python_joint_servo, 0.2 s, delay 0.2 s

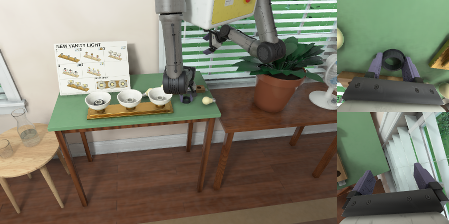R joints -40 -3 13 130 32 -49 99, 268 -257 230, 72 19 -67, 64 -56 53, 94. L joints -17 8 -51 90 -9 -73 23, 131 15 19, 1 0 -100, 51 86 0, 49. Torso joints 620. Base. Camera -715 850 874, 60 -50 -63, -63 -78 2
right.servo_j([-0.691, -0.053, 0.222, 2.277, 0.552, -0.861, 1.729])
right.gripper.move(0.094)
left.servo_j([-0.292, 0.135, -0.884, 1.567, -0.151, -1.274, 0.396])
left.gripper.move(0.049)
torso.move(0.620)
base.move(0.000, 0.000, 0.000)

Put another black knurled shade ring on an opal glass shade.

left.servo_j([-0.311, 0.148, -0.885, 1.661, -0.155, -1.345, 0.388])
left.gripper.move(0.041)
